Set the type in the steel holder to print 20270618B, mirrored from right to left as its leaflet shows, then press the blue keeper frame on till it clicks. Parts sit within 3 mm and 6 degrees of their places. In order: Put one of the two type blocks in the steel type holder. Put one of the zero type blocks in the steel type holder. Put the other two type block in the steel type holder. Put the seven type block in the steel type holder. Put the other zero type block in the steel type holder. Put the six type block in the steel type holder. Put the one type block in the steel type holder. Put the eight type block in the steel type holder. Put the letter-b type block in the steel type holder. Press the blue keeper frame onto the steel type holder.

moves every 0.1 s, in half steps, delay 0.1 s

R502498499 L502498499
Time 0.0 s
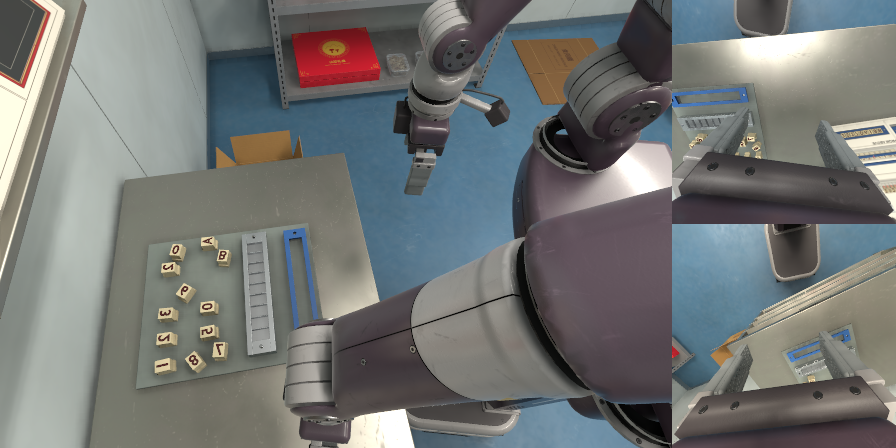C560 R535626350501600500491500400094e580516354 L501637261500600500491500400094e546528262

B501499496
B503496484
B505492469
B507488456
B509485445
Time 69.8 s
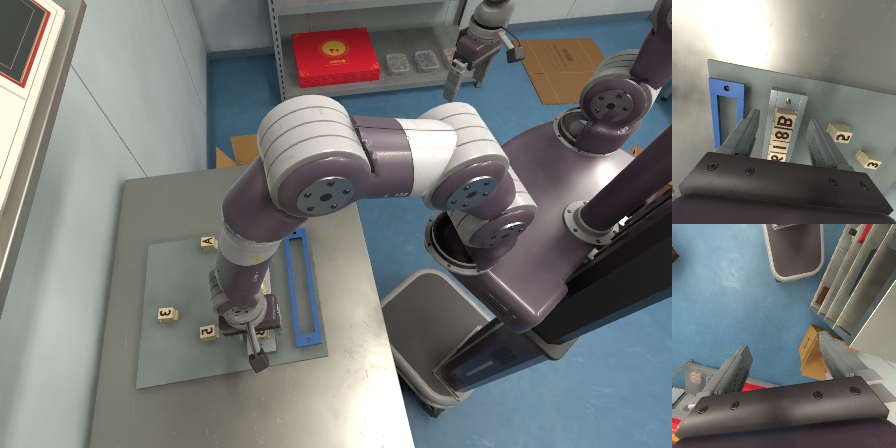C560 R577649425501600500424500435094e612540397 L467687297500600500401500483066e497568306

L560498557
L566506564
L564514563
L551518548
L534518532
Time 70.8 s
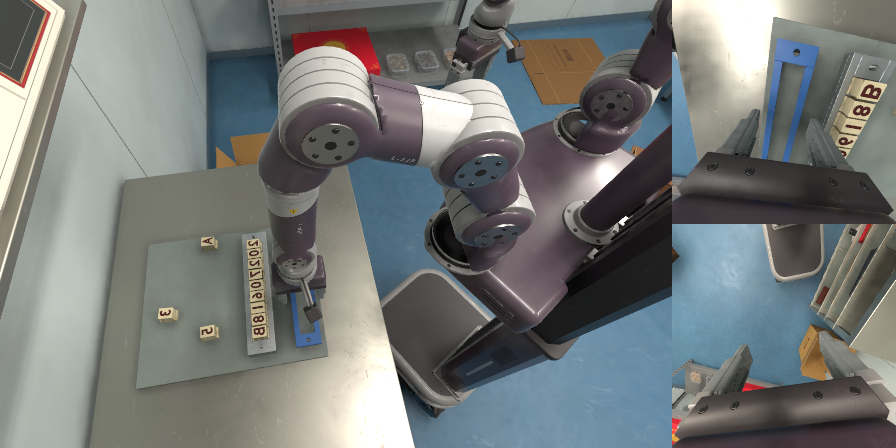C560 R576649425501600500424500435094e612540397 L486691316500600500401500483066e500566318

L502534499
L502532501
L502520501
L502508499
hold
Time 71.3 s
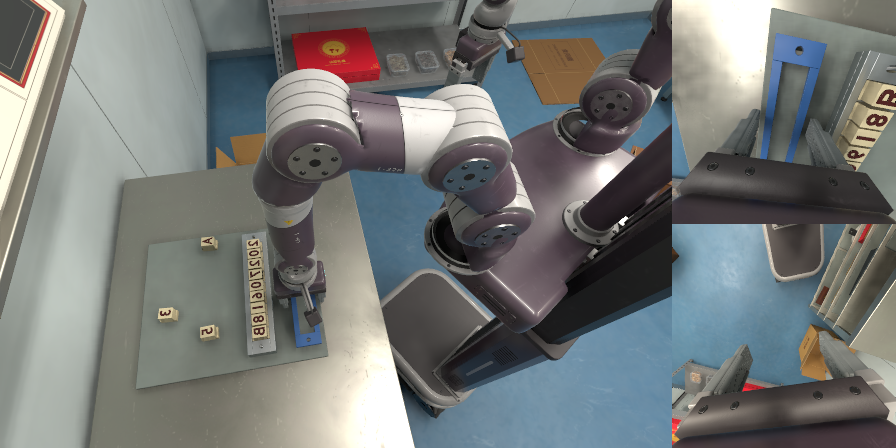C560 R576649425501600500424500435094e612540397 L486698317500600500401500483066e496572318

hold
L504498501501500502460
L502498501500500500460
L502498499500500500460
L502498499500500500490
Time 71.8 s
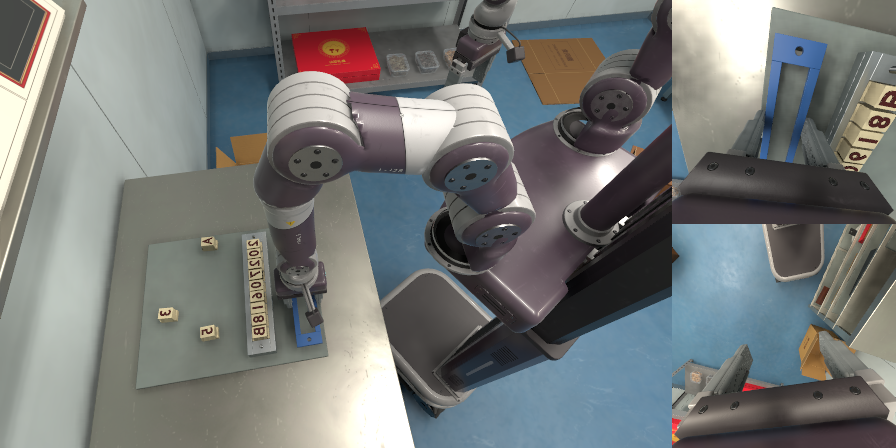C560 R577649425501600500424500435094e612540397 L486698317500600500401500483051e496572318

L502498499500500500490
L502498499500500500490
hold
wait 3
L502486501
L502472501
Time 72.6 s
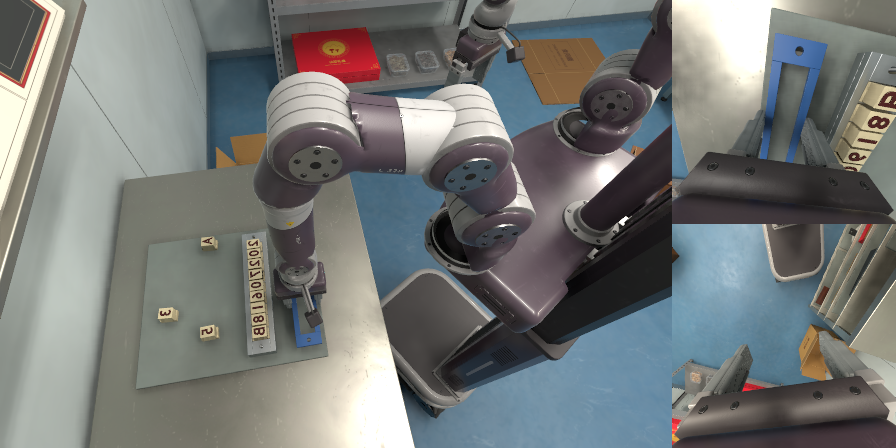C560 R577649425501600500424500435094e612540397 L486698316500600500401500483051e496572317

Re500502500 L502456499e517460501
L496446499e528456502
L456454492e516472499
L417472487
L397496484
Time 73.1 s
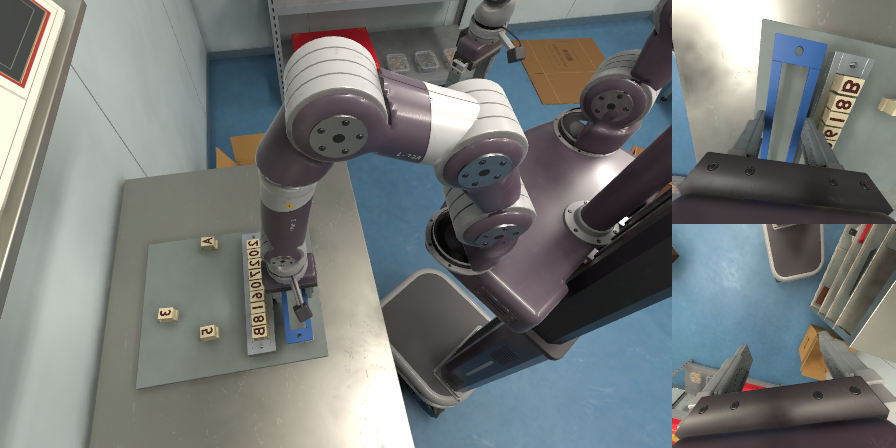C560 R577649425501600500424500435094e613540397 L480686315500600500401500483051e501563318

L401514483
L441512490
L482502497
hold
hold
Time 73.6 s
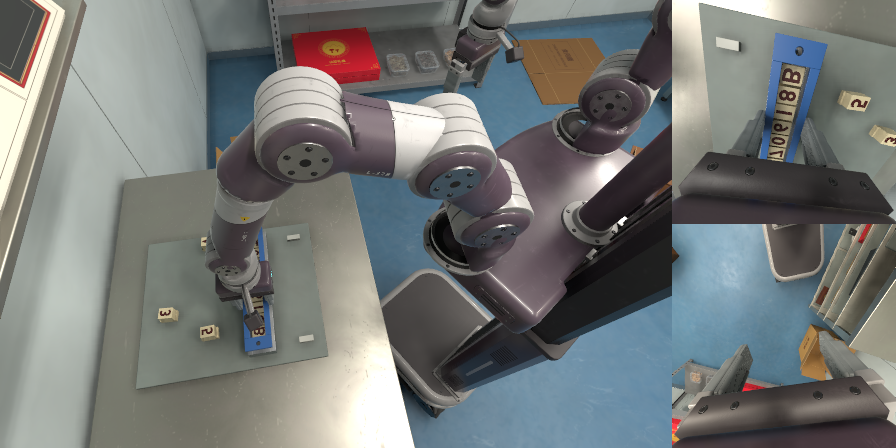C560 R576649425501600499424500435094e613540397 L463688312500600500401500483051e494569316

hold
hold
hold
L502498499
L502498499
